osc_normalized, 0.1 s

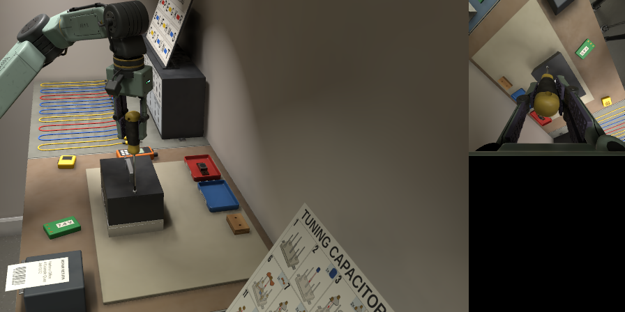R 608 -54 287, 4 4 -100, -81 58 -1, 32. Base. Camera 473 -1078 750, 31 84 -45, 95 -31 7

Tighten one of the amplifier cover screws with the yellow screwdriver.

[0.000, 0.000, 0.000, 0.001, 0.004, -0.347, 0.62, 0.000, 0.000, 0.000]
